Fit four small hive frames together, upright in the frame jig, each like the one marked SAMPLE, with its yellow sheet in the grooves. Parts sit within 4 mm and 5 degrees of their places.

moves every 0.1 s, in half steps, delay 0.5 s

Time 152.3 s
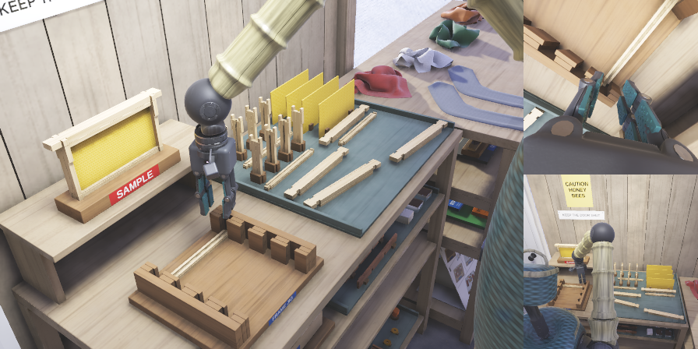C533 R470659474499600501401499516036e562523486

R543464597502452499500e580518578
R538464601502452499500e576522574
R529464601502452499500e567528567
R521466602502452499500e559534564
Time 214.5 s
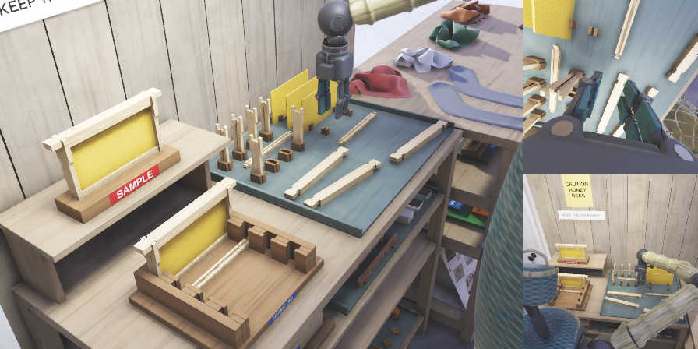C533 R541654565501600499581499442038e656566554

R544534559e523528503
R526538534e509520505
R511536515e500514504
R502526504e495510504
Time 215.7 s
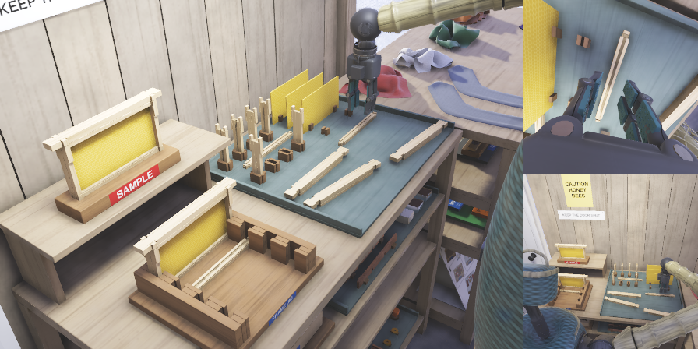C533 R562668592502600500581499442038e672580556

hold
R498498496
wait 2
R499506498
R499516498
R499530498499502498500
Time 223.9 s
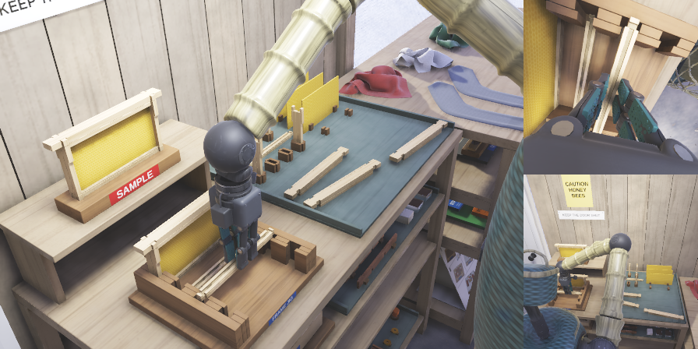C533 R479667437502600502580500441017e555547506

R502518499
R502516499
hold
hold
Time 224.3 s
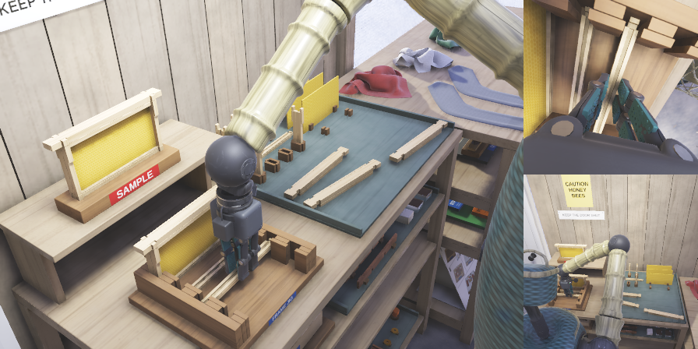C533 R479676438502600502580499440017e551552506

R500500500
hold
R500500500500500500518
hold
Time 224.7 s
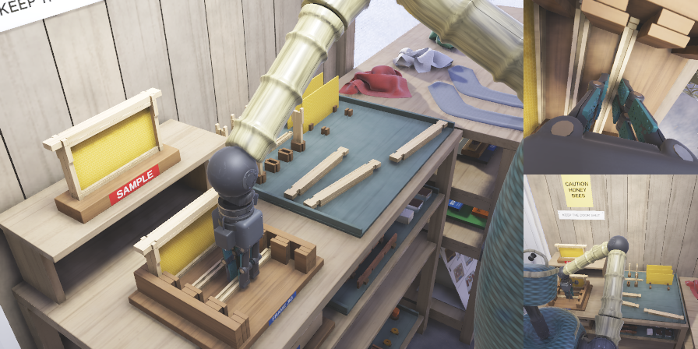C533 R480679438501600502581500441017e550553506

hold
hold
hold
R500488500
R501472502502502499500
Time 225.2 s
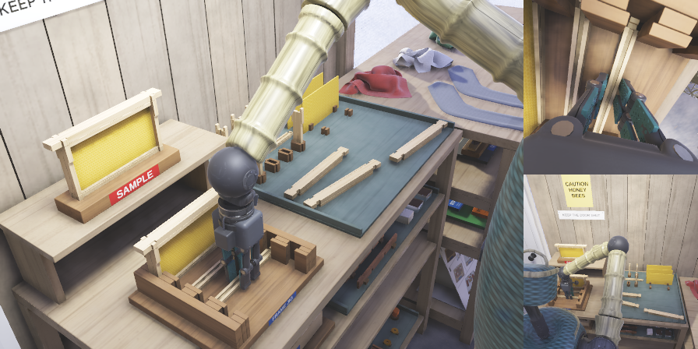C533 R480679438501600501581500441036e550553506

R509446511500506500500e529474511
R518430525500510500500e548464525
R532430552500518500500e568458536
R547442571499526498500e581460545
R554460583499532498500e587466549
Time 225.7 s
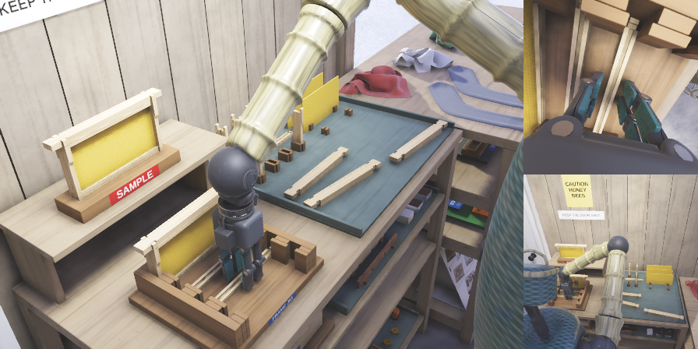C533 R479677438501600502580500441036e551551506

R555470589499534498500e589470548
R551476596499536498500e586478547
R546476600500536500500e586482545
R541478602500536500500e583488540
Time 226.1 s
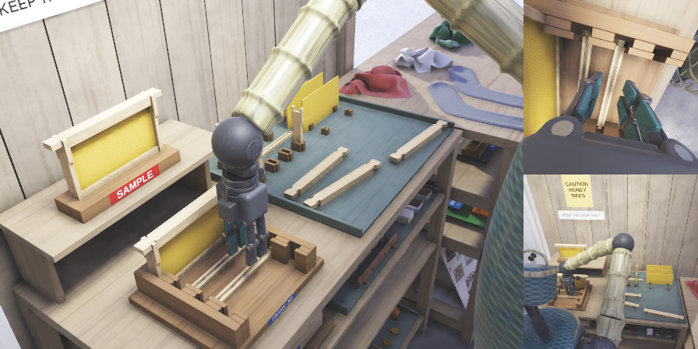C533 R485664446501600502574500432036e565543513

R534478603501536497500e579492535
R528478603501536497500e570496530
R523478606502536499500e567496527
R518478606502536499500e561498524
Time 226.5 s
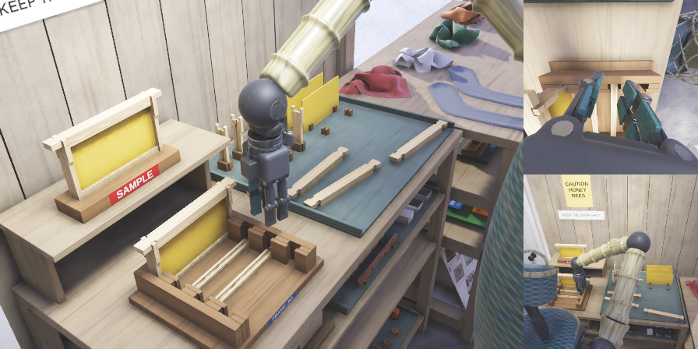C533 R496657465501600500554499416036e584538524

R516478606501536497500e557500521
R515478607501536497500e552502519
R514478605502536499500e548502516
R513478608502536499500e543502514
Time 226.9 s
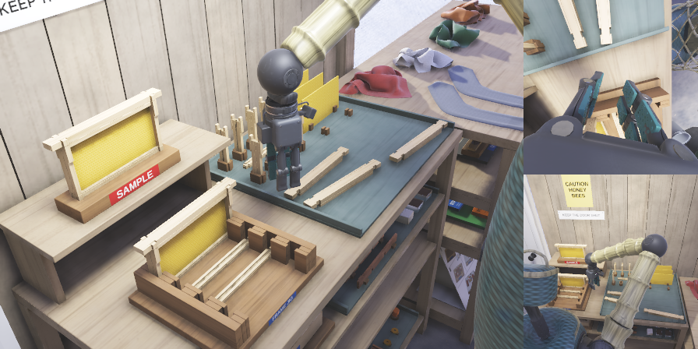C533 R503652488501600500529499404036e601537531

R513478608502536499500e538504512
R511478609502536499500e533506510
R511478609502536499500e528506509
R513480608502536499500e521506508
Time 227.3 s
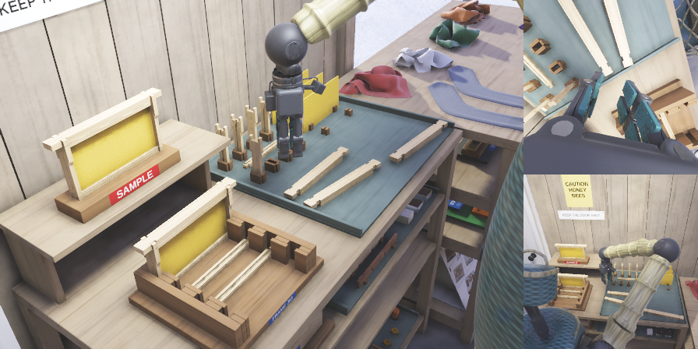C533 R507647511502600499503499400036e613538536

R513484608502536499500e517506508
R511492604502536499500e510510509
R511498598502534499500e504512509
R509514575502526499500e498516510
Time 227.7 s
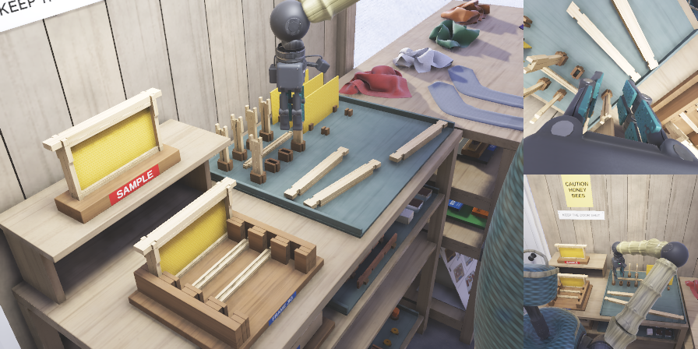C533 R510643535502600499475499403036e621539539

R505528546502516499500
R501532522502508499500
R498526505
R499516498
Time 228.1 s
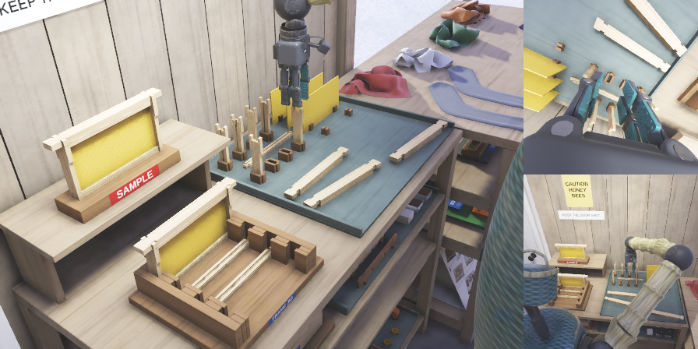C533 R512640558502600499450500413036e624542541

hold
R499500498
R499500498
hold
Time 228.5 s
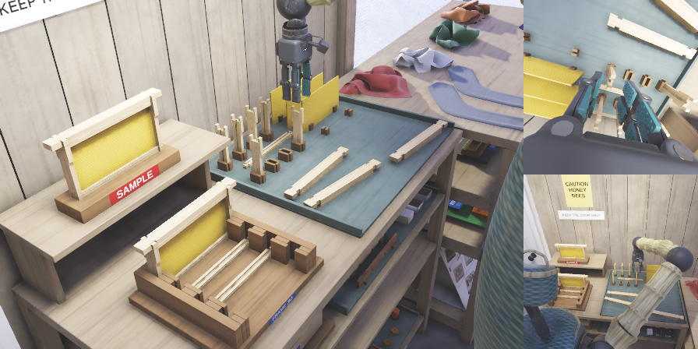C533 R513645567502600499441500419036e622545543

hold
R499510498
R499522498
R499538498
R499546498e492520512
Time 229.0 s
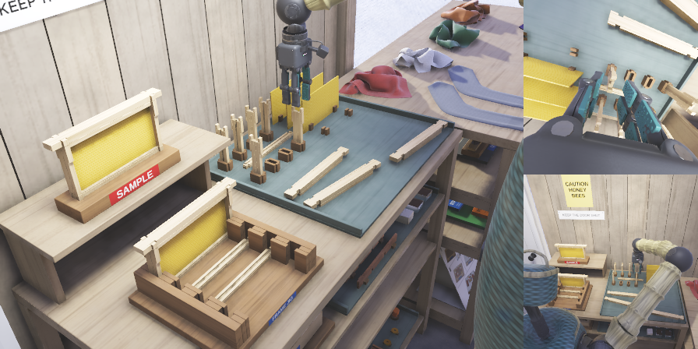C533 R513647567502600499441501419036e622545543

R499542498
R500528500
R501514497
hold
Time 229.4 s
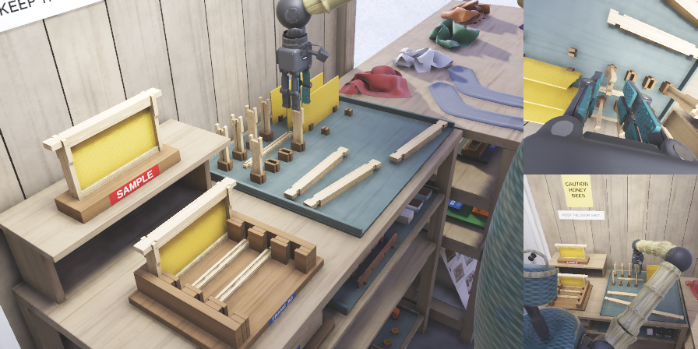C533 R513652567502600499441501419036e620546543

R499498498
R500498500500500500464
hold
hold
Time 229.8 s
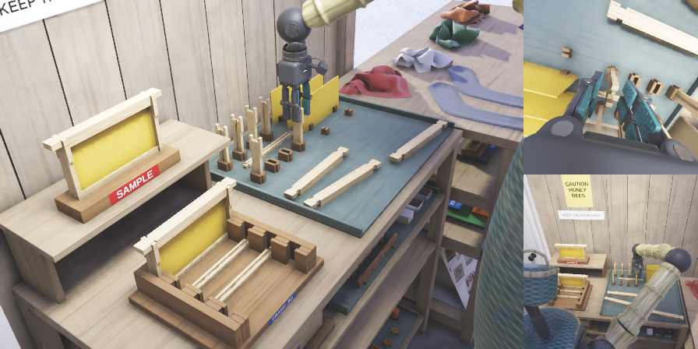C533 R513659567502600499441501419036e619549545

hold
hold
hold
R499486498
